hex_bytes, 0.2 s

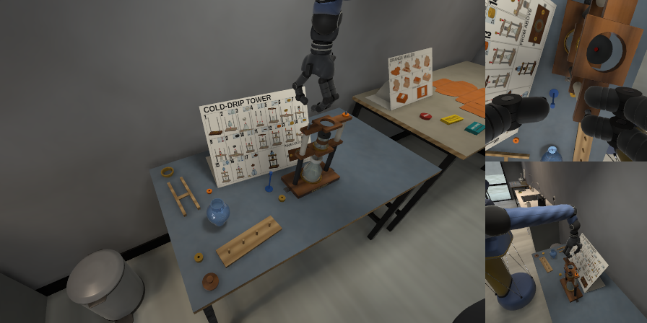R 238 399 706, 3 100 -3, 61 -4 -79, 31, tips 0 -28 159, 15 26 160, -15 26 160. Base. Head -10 43. Camera 774, 0 69 73, 100 0 0

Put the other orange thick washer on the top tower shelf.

58B6C689E8037FE827CBA800800800800800800800800800800800800800800
